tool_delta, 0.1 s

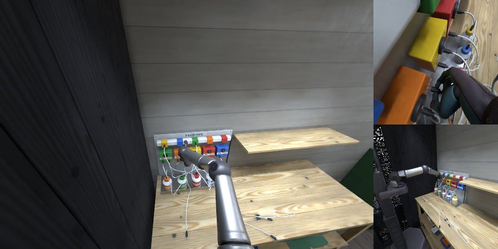R -28 781 790, -51 75 42, 85 50 14, 4, tips 16 33 106, 18 59 108, 6 45 63, -10 43 56, -22 42 51. Base. Camera 1011, 0 47 88, 100 0 0

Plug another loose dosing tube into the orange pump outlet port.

R500500500500500499502t499498501i500502500m500500500r500499500l500500500 B500500500
